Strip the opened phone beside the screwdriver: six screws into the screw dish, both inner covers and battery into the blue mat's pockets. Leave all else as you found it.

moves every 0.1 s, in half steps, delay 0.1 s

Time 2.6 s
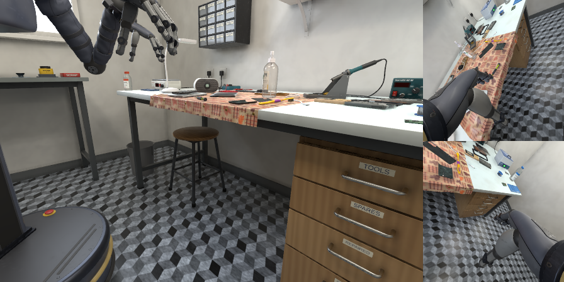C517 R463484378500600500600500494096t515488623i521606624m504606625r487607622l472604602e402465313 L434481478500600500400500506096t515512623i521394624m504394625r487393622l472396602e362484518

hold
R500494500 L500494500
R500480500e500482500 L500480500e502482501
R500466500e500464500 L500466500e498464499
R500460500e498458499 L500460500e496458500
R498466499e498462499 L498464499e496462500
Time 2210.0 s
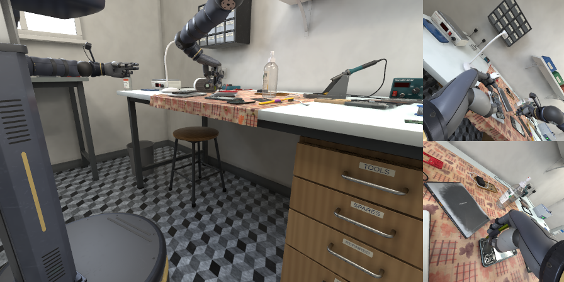C517 R502507503516599503596484523003t514537624i524558626m506553625r490543557l478541552e512439430 L403486529597500475475500403035t515478624i524428625m506428625r490460566l478461559e312483448

hold
Rr500499502l501499502
Rt501504499
Rm500499500
Rt501505499
R501502498498498499500r499500499l500500499
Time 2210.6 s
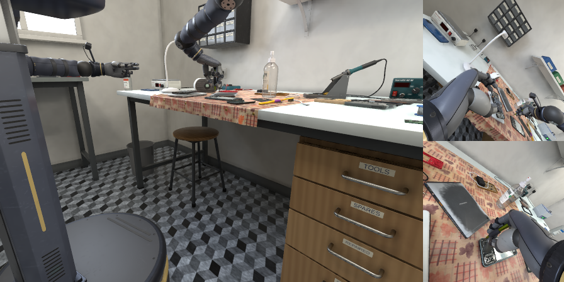C517 R502507503516599503596484523003t514537624i525558626m506553625r490541560l479540555e512439430 L403486529597500475475500403035t515478624i524428625m506428625r490460566l478461559e312483448

R501506498
R501504498500498500500t501503499m500501500
Rr500500501l500500501
Rt501502499
R500502500
Rt501503499m500499500
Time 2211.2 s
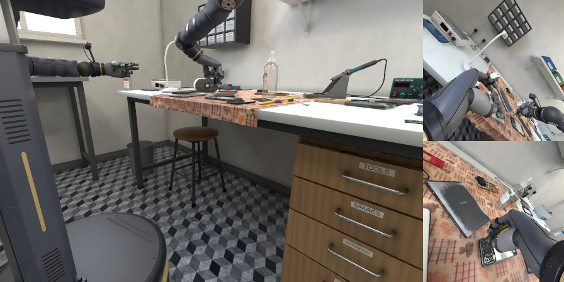C517 R502507502516599503595484525003t514537624i525558626m506554625r490541560l478540555e512439430 L403486529597500475475500403035t515478624i524428625m506428625r490460566l478461559e312483448

Rt501506498i498494498
Rt501507498i498493498m500498499r500501498l501501499
Rl501501498
Rr500501498
Rt501507498r500501498l500501498
Rt501508497r500501498
Ri498492497l500500498
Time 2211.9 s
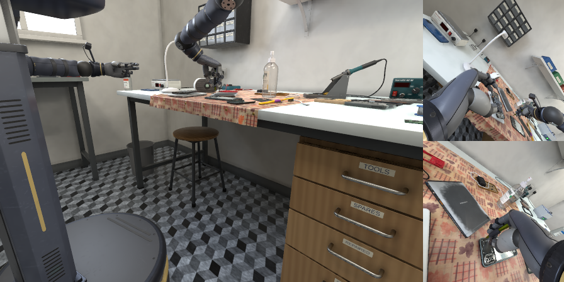C517 R502507502516599503595483525002t514538624i525558626m506553624r490543558l478542552e512440430 L403486529597500475475500403035t515478624i524428625m506428625r490460566l478461559e312483448

Rr500500499l500500499
Rt501505499i498494498m500499500
R499500502t501506499i498493498
Rt502508497m500498499e500494504
R500504500t502509497i498492497
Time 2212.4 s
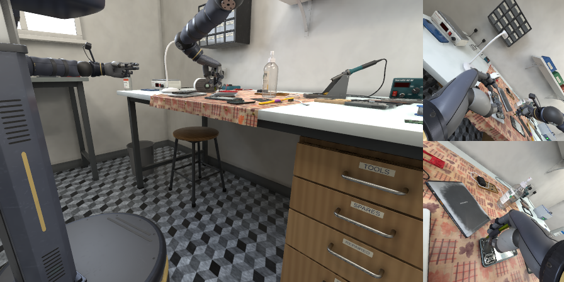C517 R502507502516599503595484525003t513538624i524558626m506553625r490543556l478542551e512440430 L403486529597500475475500403035t515478624i524428625m506428625r490460566l478461559e312483448

R500506500t501505499i498494498m500499500
Rt501504499r500500501l501500501
Rt501506498i498493497m500499499
Ri499493498m500499499
Rt501504499i499494498m500501500
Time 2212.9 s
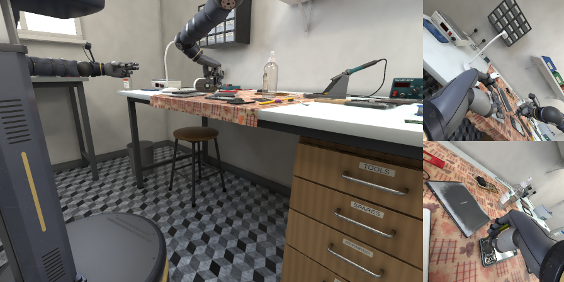C517 R502508502516599503595483525003t513538624i524558626m506553625r490543557l478542552e512439430 L403486529597500475475500403035t515478624i524428625m506428625r490460566l478461559e312483448

Rt502507498i499493498m500499500l500499501
Rt502509497i498492497m500498499l500499500
Rr500500499l500500499
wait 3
R500502500t502510497i498491497m500497499
R500498500
hold
Rt502508498i498493498m500498500r499501499
